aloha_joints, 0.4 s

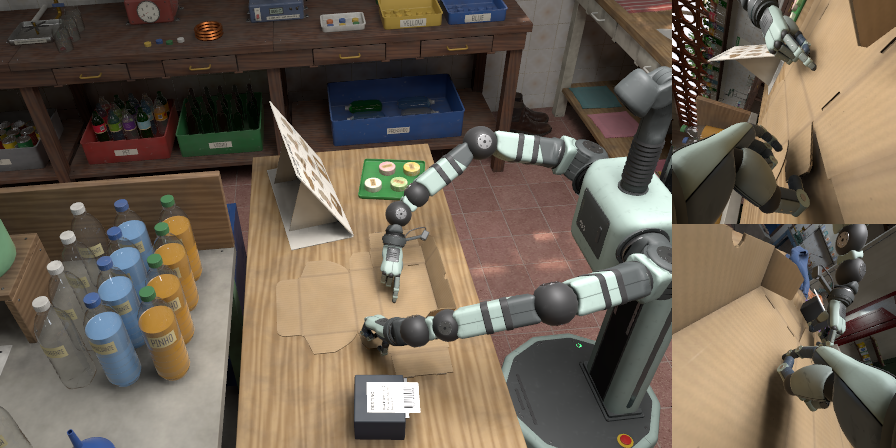R joints 108 12 37 62 -4 -34 -82, 635 -28 826, 17 8 -98, 20 97 11, 0, tips 28 65 79, 25 90 102, 5 34 54, -8 31 49. L joints 102 22 41 48 -1 -36 -89, 710 166 843, 31 -4 -95, -40 90 -17, 24, tips 14 -15 90, 13 -66 91, 5 -37 63, -9 -34 55. Torso joints 618. Base. Camera 830 1120 2069, -4 -75 -65, -99 9 -5
[1.787, 0.381, 0.711, 0.836, -0.017, -0.633, -1.554, 0.30, 0.014, -0.015, 0.090, 0.013, -0.066, 0.091, 0.005, -0.037, 0.063, -0.009, -0.034, 0.055, 1.878, 0.201, 0.643, 1.078, -0.068, -0.590, -1.427, 0.00, 0.028, 0.065, 0.079, 0.025, 0.090, 0.102, 0.005, 0.034, 0.054, -0.008, 0.031, 0.049, 0.618, 0.000, 0.000, 0.000]

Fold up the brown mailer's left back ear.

[1.815, 0.347, 0.717, 0.831, 0.002, -0.643, -1.523, 0.25, 0.018, -0.017, 0.088, 0.013, -0.066, 0.091, 0.005, -0.037, 0.063, -0.009, -0.034, 0.055, 1.858, 0.159, 0.613, 1.048, -0.033, -0.602, -1.432, 0.00, 0.028, 0.065, 0.079, 0.025, 0.074, 0.106, 0.005, 0.034, 0.054, -0.008, 0.031, 0.049, 0.617, 0.000, 0.000, 0.000]
